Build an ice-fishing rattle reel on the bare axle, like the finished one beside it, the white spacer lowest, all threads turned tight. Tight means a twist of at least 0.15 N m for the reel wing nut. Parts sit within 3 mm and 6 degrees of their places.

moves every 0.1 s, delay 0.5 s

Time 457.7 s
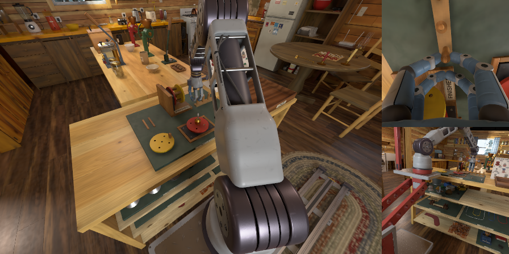C545 R507623439500600500548500412011t518487646i518514646m482507643r482494643e518514357 E466544

R490469451500497500500t500504498i500494498m500500501r500499500
R487485440500497500500t500506498i500492497m500498499r500502499
R486498437499497500500t500505498m500498499r500502499
R486508436499498500500t500506498m500498499r500502500
R486513438500498500500
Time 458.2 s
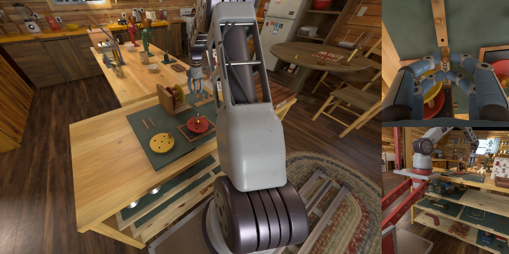C545 R506604432500600500549501413012t518487646i518515646m482508644r482492644e519502346 E466544

R487518440500497500500
R489518447
R492515461499498500500t500505498i500493498m500500501r500500499
R495510476i500494498r500499500
R497505490t500504499m500501500
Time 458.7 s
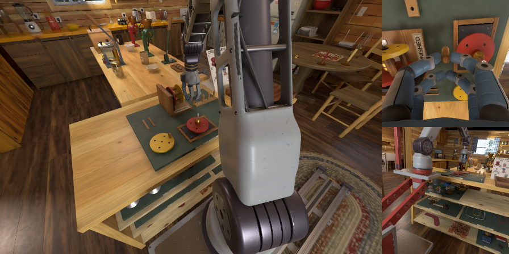C545 R499603401500600501553501415012t518487646i518514646m482507644r482493644e517485325 E466544

hold
Ri500494498r500499501
Rt500504499i500495499
Rm500501501r500499501
R502504501t500503499i500496499m500502501r500499501
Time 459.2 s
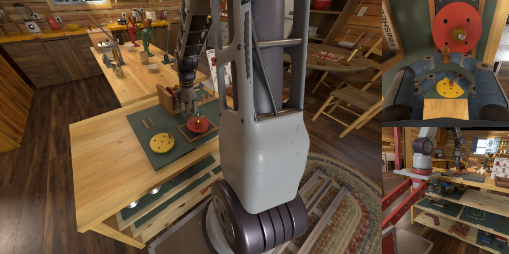C545 R495609383500600501556501417012t518487646i518515646m482508645r482492644e515481318 E466544

R504509503t500502499r500498501
R505512503500500501500i500497499m500503501
R503510502501500501500t500501499r500498500
R501509500i500498499r500498500
R500508500
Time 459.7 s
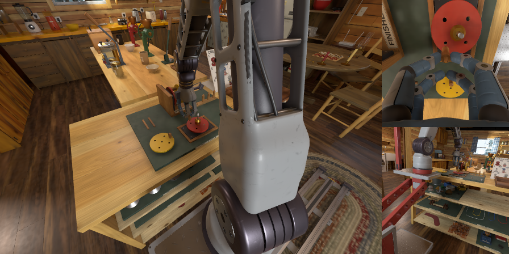C545 R495610383500600501556501417012t518487647i518515647m482509645r482491645e515481318 E466544

R500508500t500501500i500499500r500500501
R500507500t500500501i500500501m500499500r500501500
R499505500t500499500i500501500m500500499
Rm500501500r500499500
R500501500t500499500i500501500m500502500
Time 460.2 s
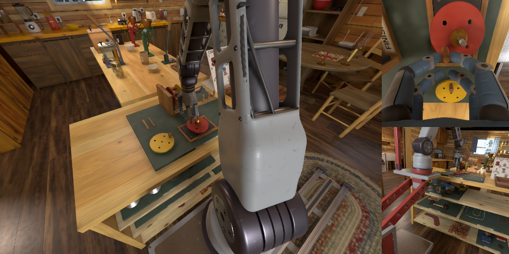C545 R497615384499600501556502417013t518486646i518515647m482512646r482488646e515483321 E466544

Rt500498500i500503500m500503500r500497500
Rt500494500i500506500m500507500r500492500
Ri500505500m500507501
Ri500502500r500494501
Rm500503501
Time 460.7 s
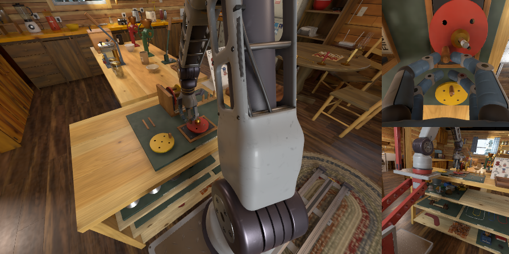C545 R497617384499600501556502417016t518485647i518516647m482512646r482488646e515484323 E466544

R500496500r500498500
R500487500m500501500
R501476504r500499500
R505467514500498500500
R510466528500496500500
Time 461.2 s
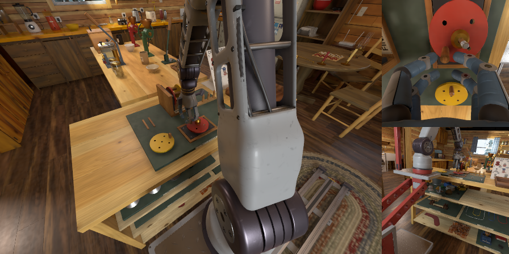C545 R497617384499600501556502417026t518479647i518521647m482520646r482480647e515484323 E466544

R517476545500493499500
R521490557499491499500
R522501562499489499500
R522507562500489500500
R522512562500489500500
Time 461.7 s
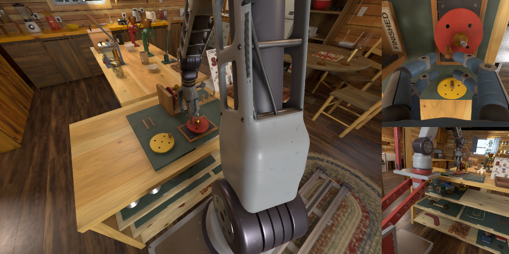C545 R498605390499600501558502418026t518479647i518521647m482521646r482479647e517481319 E466544

R523515561500490500500
R521517560501490499500
R519517553501491499500
R514513539501493499500
R509508524501495500500
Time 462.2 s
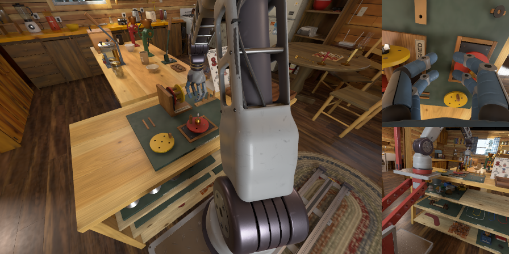C545 R509605419499600500571500430026t518479647i518521647m482521646r482479647e521494339 E466544

R504503511
hold
hold
R499500500
hold
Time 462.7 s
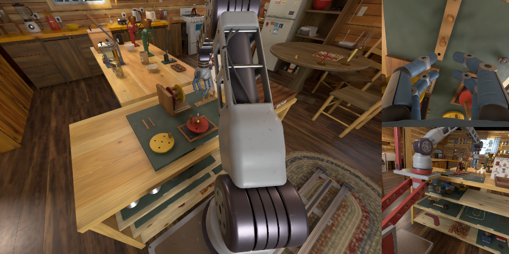C545 R518612442500600500581500441026t518479647i518521647m482521646r482479647e524512356 E466544

R500506501
R501513502
R501521502
R500524501t500502500i500498500m500499500r500501500
R500522500t500505500i500494500m500496500r500505500
R500515500t500506500m500495500
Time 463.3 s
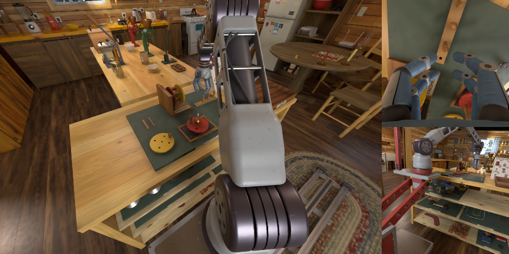C545 R518612443500600500581500441026t518479647i518521647m482521646r482479647e524513356 E466544

R500508500t500506500i500494500m500495500r500505500
R500503500m500495500r500505500
Rt500504498i500493497m500495498r500506498
Rt500507497i500488495m500490496r500510496
Rt500508497i500487495m500491496r500510496
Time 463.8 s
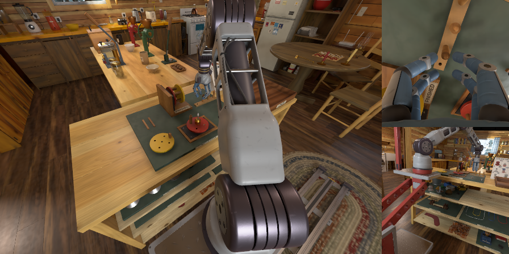C545 R518622444500600500581500441020t518482647i518518647m482519647r482481647e524517359 E466544

Rt500508497
Ri500489496m500498499r500503499
R500497500t500506498i500491497m500499500r500501500
R500489500i500492497m500500501r500499500
R500476499t500505498m500501500
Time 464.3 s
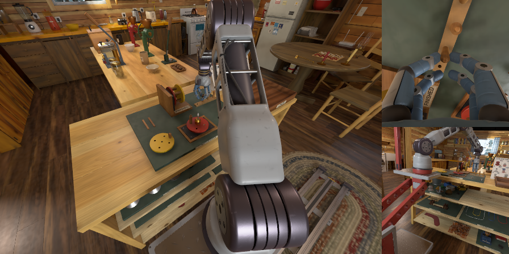C545 R518624444500600500581500441012t518486646i518514646m482509644r482491644e524518360 E466544

R499461495500499500500i500493497m500501500r500499500
R499451487500497500500i500494498r500499501
R497449474499493500500i500493498m500501501
R496455461499488500500
R495462452500484500500
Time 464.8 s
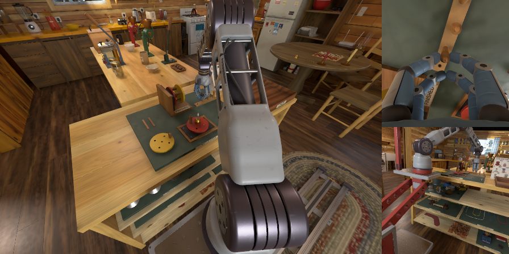C545 R518621444500600500581500441012t518486647i518514647m482508644r482493644e524516358 E466544

R495468447500482500500
R494474443499481500500
R493479441499480501500t500504499i500493498r500499500
R493485440499480501500m500501500
R494491439499481500500i500494498
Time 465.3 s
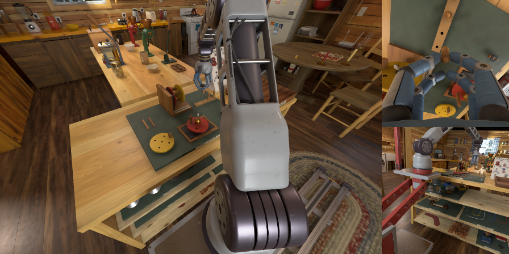C545 R517598432500600500587500451012t518486646i518514647m482509645r482492645e524497342 E466544

R494499438499481500500i500495498m500502500r500499500
R494507439500481501500t500503498r500498500
R494520444500480501500
R495531451500481500500t500504499i500494498m500499500r500500501
R496543463499481500500t500507498i500491497m500496499r500504499
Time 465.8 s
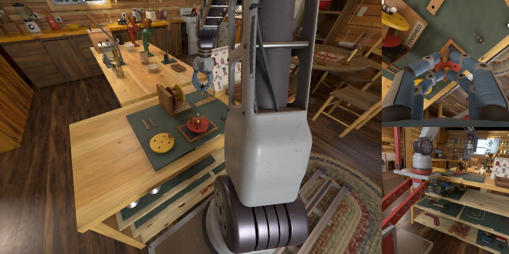C545 R514587403499600500599501483012t518486647i518514647m482510645r482491645e524479317 E466544

R497545476500484501500t500509497i500487495m500492497r500508497
R499538489500488501500t500508497i500488495m500495498r500506497
R500523496500493500500t500507498i500490497m500499500r500502500
R500511500500496500500t500506498i500492497m500501501r500499501
Rt500505498i500493498m500502501r500498501
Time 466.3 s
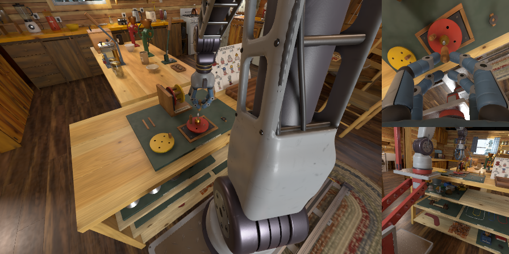C545 R511596375498600500599502517012t518486647i518514647m482511645r482489645e524474302 E466544

R500500500500500500500t500504499i500494498m500503501r500497501
Rt500503499i500495498m500503501r500497501
Ri500496498m500503501r500497501
Rt500502499i500497499m500503501r500497501
R499504502m500503501
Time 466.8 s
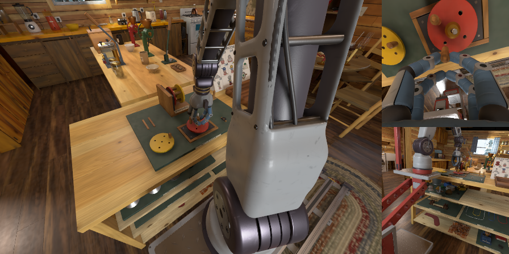C545 R510609370497600500594503533011t518486647i518514647m482508644r482493644e523476308 E466544

R497509504500500499500
R497511504t500503499i500495499m500499500r500501500
R498510502501500499500t500504498i500494498
R499509501r500502499
R500508500t500503499i500495499r500501500
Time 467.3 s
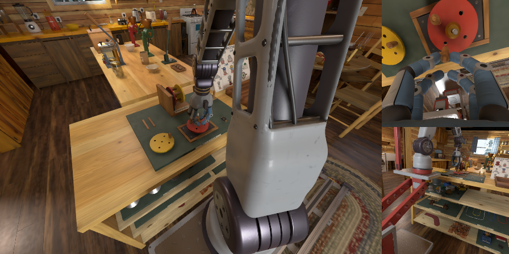C545 R510609370497600500595502532013t518486647i518515647m482512646r482489646e523476309 E466544

R500508500t500501500i500498499r500499500
R500508500t500499500i500501500m500501500
Rm500502500
R500502500t500499500i500501500r500498500
Rt500499500i500501500m500502500r500498500
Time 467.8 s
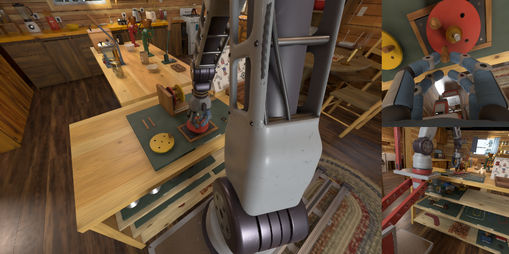C545 R509614371499600500595501532012t518486646i518514647m482511646r482490645e521478313 E466544

Rt500497500i500503500m500503500r500497500
Rt500494500i500506500m500507501r500493501
Rt500495500r500493501
hold
Ri500501499m500503500r500497500
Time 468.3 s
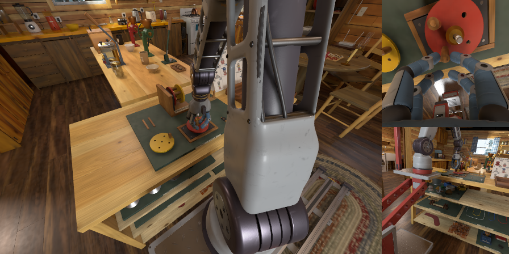C545 R509617371499600500595501532015t518484647i518516647m482513646r482488646e521479315 E466544

R500497500r500498500
R500489500
R502479504
R505469512500498500500
R510467524500495500500
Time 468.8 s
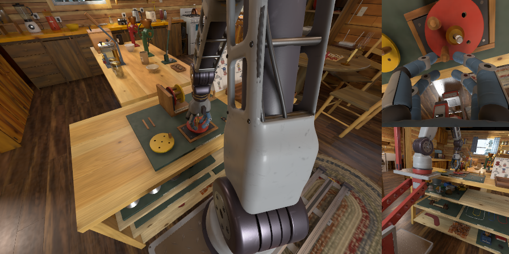C545 R509617371499600500595501532027t518479647i518521647m482520647r482481647e521479315 E466544

R516472540500490500500
R520482551499486499500
R522490557500482499500
R523495558500480499500
R524500558501479500500
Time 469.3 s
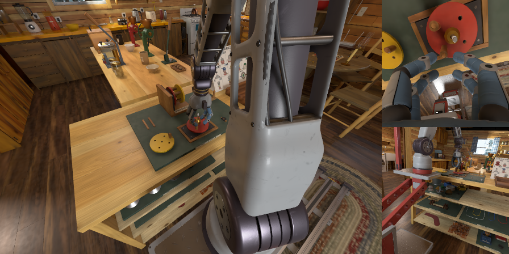C545 R511607374499600501594501534027t518479647i518521646m482521646r482479647e523476309 E466544

R523503558501479500500
R523504558501480499500
R523506558500480499500
R523508558500480499500
R522510557501479500500
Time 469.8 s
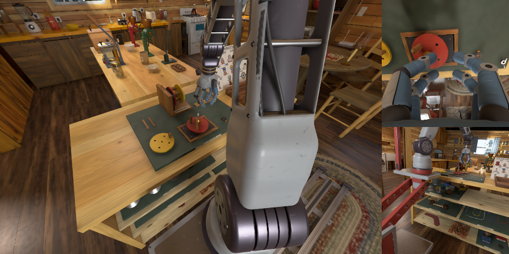C545 R521600401499600499581501559027t518479647i518521646m482521646r482479647e527484326 E466544

R522511557501479500500
R522512556501480500500
R521515555501480499500
R519515548501482499500
R514514534501487499500
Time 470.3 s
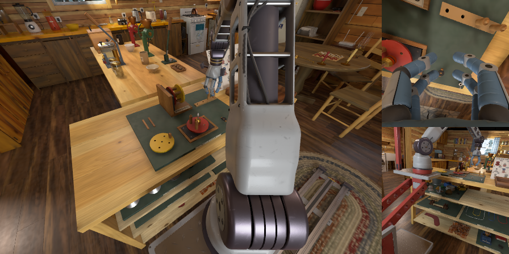C545 R533603430500600499555501584027t518479647i518521646m482521646r482479647e532502347 E466544

R507510519501492500500
R503505508
hold
hold
hold
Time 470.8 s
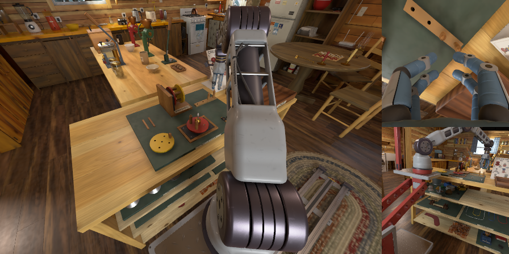C545 R543610456500600499524501597027t518479647i518521646m482521646r482479647e537528365 E466544

hold
R500507501
R501515501
R501522501
R501522500t500502500i500499500m500499500r500502500
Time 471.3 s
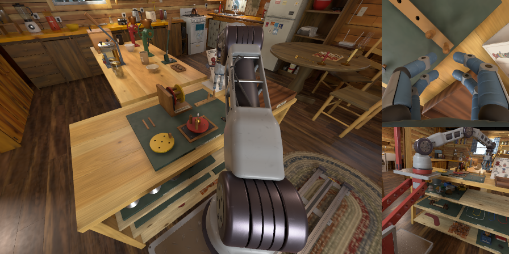C545 R545612459500600500519500598027t518479647i518521646m482521646r482479647e537531367 E466544

R500520501t500506500i500495500m500496500r500505500
R500514500
R500507500t500506500i500495500m500496500r500505500
Ri500495500m500496500r500504500
Rt500501500i500499500m500498500r500501500
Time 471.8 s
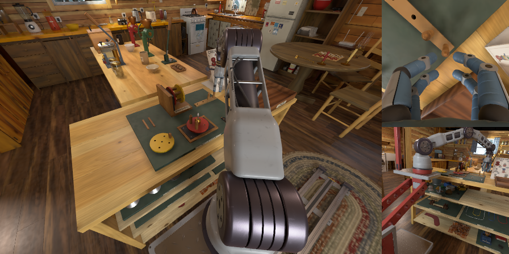C545 R545620460500600500519500598026t518479647i518521646m482521646r482479647e538534368 E466544

Rt500505498i500493498m500493498r500507498
Rt500510495i500487494m500488495r500513494
Ri500486494m500488495r500513494
Rt500509497i500487495m500493497r500508497
R500495500t500508497i500489496m500497499r500503499
R500486500
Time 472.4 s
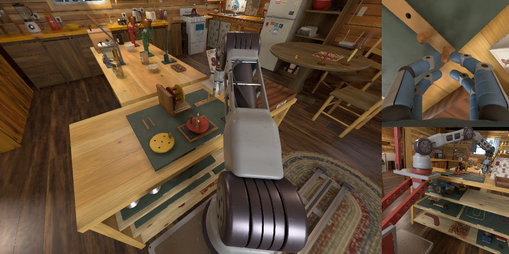C545 R545623460500600500520500598014t518486647i518516647m482515646r482486647e538536369 E466544

R499473499500499500500t500507497i500490496m500498499r500502499
R497461496500498500500t500507498i500491497m500499500r500501500
R492458484500494500500t500506498
R484464467500486500500i500492497r500500501
R477476453500479500500t500505498m500501500r500499500
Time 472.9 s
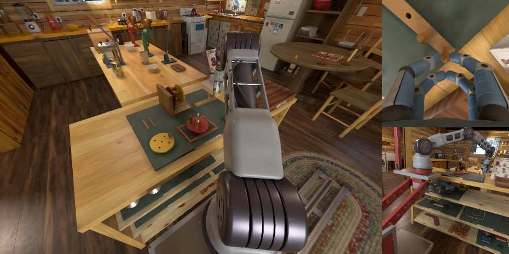C545 R545622459500600500520500598011t518487646i518514646m482507643r482495643e538535368 E466544

R473487446500474500500i500494498r500498500
R473496444500472500500t500504499m500502501r500498501
R472501442499471500500i500495499m500502501r500498501
R472505442499471500500i500494498
R472508442500471500500i500495498
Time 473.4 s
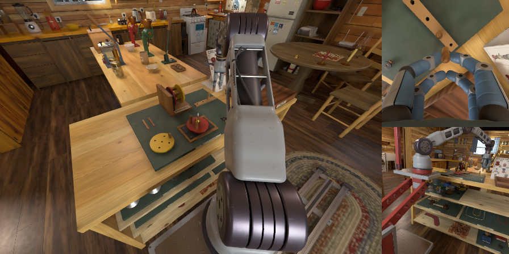C545 R540605451500600500506500600012t518487647i518515646m482508644r482494644e534514357 E466544

R473510444500472500500t500503498m500502500r500499500
R473511445499472500500t500503499i500496499m500502501r500498501
R478510454499476500500t500502499i500497499m500502501
R484508466500483500500t500504498i500494498m500499499r500501499
R491505481500490500500t500505498i500493498m500498499r500502499
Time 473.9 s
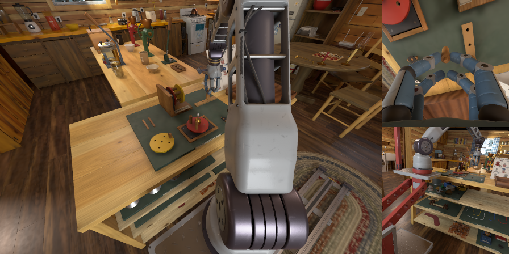C545 R526604422500600501458499591012t518487647i518515647m482510645r482491645e528493338 E466544

R496502492
R499500499t500506498i500491497m500497499r500503499
Rm500496499r500503499
Rm500497499
R500501500i500492497m500499500r500501500
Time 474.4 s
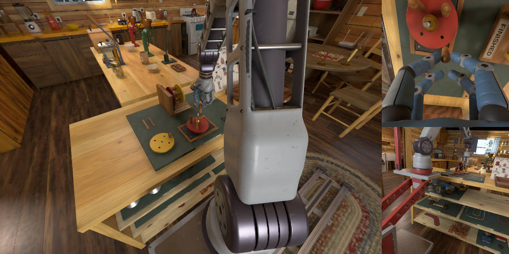C545 R516609400499600502426499567012t518487646i518515646m482511645r482491645e523485326 E466544

R499505497500500501500t500505499i500493498m500501501r500499501
R498510495t500504499m500502501
R498512496i500494498m500502501r500498501
R498511498t500503499i500495499m500503501r500497501
R499509499t500502499i500496499m500503501r500497501
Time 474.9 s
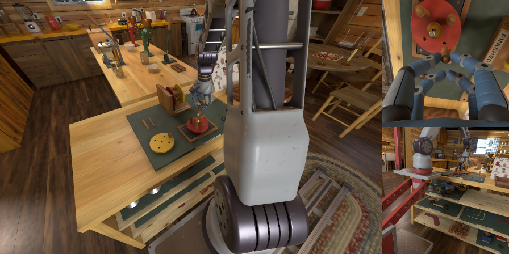C545 R515609399499600501425499566012t518487646i518515646m482508644r482493644e523485326 E466544

R500508500i500497499
R500508500t500501500i500499500m500499500r500501500
R500507500t500501500i500500499
R500505500t500499500m500499500
Ri500501500m500501500r500499500
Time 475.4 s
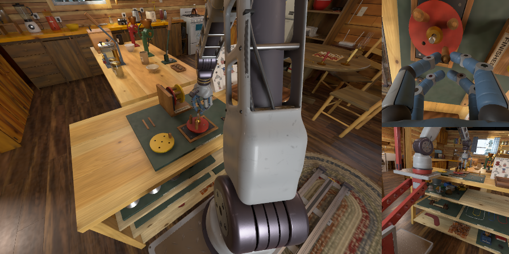C545 R514614397499600501425498566013t518487647i518515647m482511645r482491645e523486328 E466544

Rt500498500i500501500
Rt500497500i500503500m500504500r500496500
Rt500493500i500506500m500508500r500491500
Ri500505500m500507501r500491501
Rt500497499i500502500m500506501r500492501
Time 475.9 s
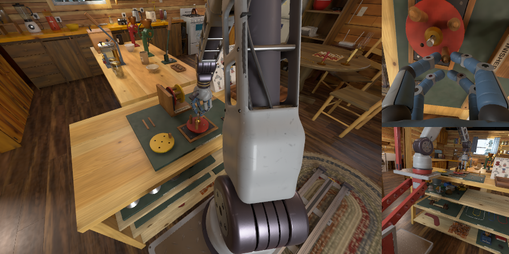C545 R514617397499600501425498566015t518485647i518516647m482511645r482491645e523487330 E466544

hold
R500495500
R500487500
R502482505m500501500
R505483514500501500500
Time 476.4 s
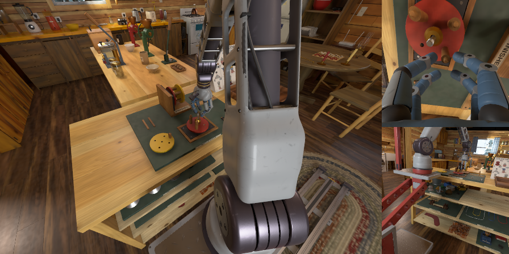C545 R514617397499600501425498566027t518479647i518522647m482519646r482482646e523487330 E466544

R510488529500503500500
R516493545499506500500
R520498557499509500500
R521501562500511500500
R521503562500512499500
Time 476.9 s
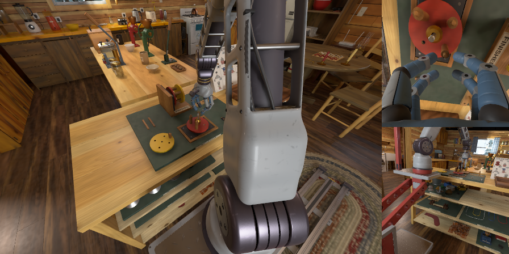C545 R515611400499600501425498566026t518479646i518521647m482520646r482480646e523486328 E466544

R521504562500512499500
R521505561500511499500
R520505560501511500500
R517505552501510500500
R513503538501507500500
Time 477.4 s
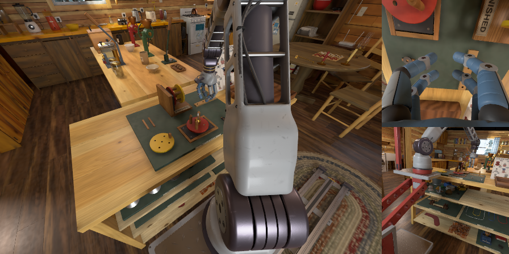C545 R524610427499600500436499577026t518479646i518521647m482521646r482480646e527499345 E466544

R508501522501504499500
R503501510
R500500503
hold
hold
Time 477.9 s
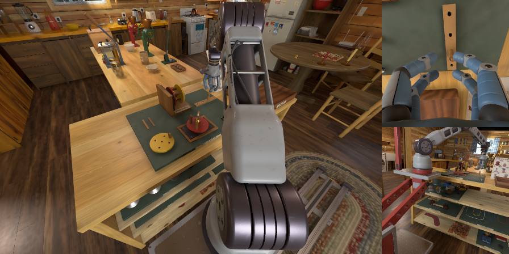C545 R533612453499600499450500587026t518479646i518521647m482521646r482480646e532523363 E466544

hold
hold
R501507501
R501515501
R501523501
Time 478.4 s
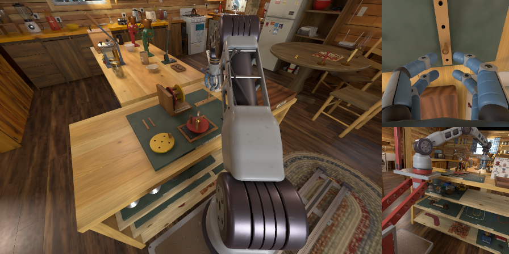C545 R534612456500600500452500588026t518479646i518521647m482521646r482480646e532525364 E466544

R500523500t500501500i500498500m500499500r500501500
R500520500t500504500i500495500m500496500r500504500
R500514500i500495500
R500507501t500504500i500495500m500496500r500504500
Rt500504500i500495500m500496500r500504500
Rt500499500i500499499m500499500r500501500
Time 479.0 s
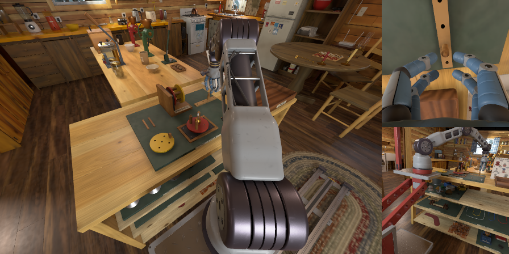C545 R535620456500600500452500588026t518479646i518521647m482521646r482480646e532528366 E466544

Rt500505498i500491496m500492497r500508497
Rt500512495i500482492m500483493r500517493
Rt500518493i500476489m500477489r500523489
Rm500483492
R500495500t500515494i500479491m500488494r500512494
